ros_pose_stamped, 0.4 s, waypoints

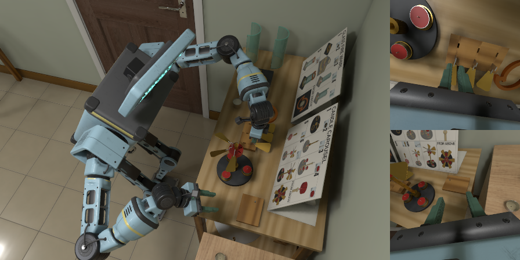R 524 -249 154, 70 40 -60, 50 -87 0, 49. L 582 120 76, -5 0 -100, -7 100 1, 14. Base. Camera 706 -661 1311, -26 49 -83, 92 37 -7
right_pose: {position: {x: 0.5238, y: -0.2492, z: 0.1541}, orientation: {x: -0.863, y: -0.230, z: -0.435, w: 0.113}}
right_gripper: {position: 0.0491}
left_pose: {position: {x: 0.5816, y: 0.1204, z: 0.0762}, orientation: {x: 0.034, y: -0.999, z: -0.003, w: 0.026}}
left_gripper: {position: 0.0139}
base: {forward: 0.0000, left: 0.0000, turn_left: 0.000}

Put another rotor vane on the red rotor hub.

right_pose: {position: {x: 0.5237, y: -0.2492, z: 0.1542}, orientation: {x: -0.863, y: -0.230, z: -0.435, w: 0.113}}
left_pose: {position: {x: 0.5752, y: 0.1198, z: 0.0387}, orientation: {x: 0.033, y: -0.999, z: -0.001, w: 0.029}}
